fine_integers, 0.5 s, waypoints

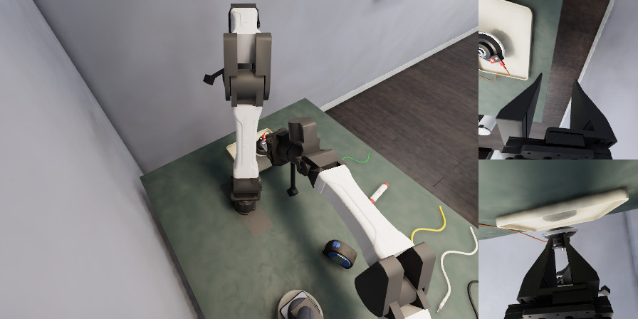R 217 379 875, 6 83 -55, -100 7 0, 19. L 206 595 966, 0 -2 -100, 1 100 -2, 50. Camera -119 61 1457, 33 50 -80, 83 -55 0
21716,37891,87509,-15543,16744,8376,1856,20567,59524,96550,93,31391,-346,5047

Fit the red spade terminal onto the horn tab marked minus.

21735,38352,85695,-15596,16821,8351,855,20563,59518,96548,91,31391,-348,5047
